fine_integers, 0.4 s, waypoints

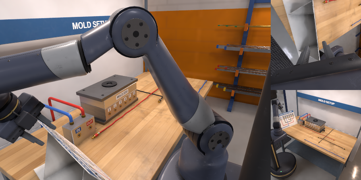R 447 269 281, -3 -52 -85, -3 -85 52, 40. Base. Camera 1 497 588, 48 -78 -39, -86 -52 -3
44652,26941,28080,25952,-508,-303,4013,0,0,0

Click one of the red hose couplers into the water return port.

44904,26324,29080,26328,-411,-3,4013,39,-15,-9
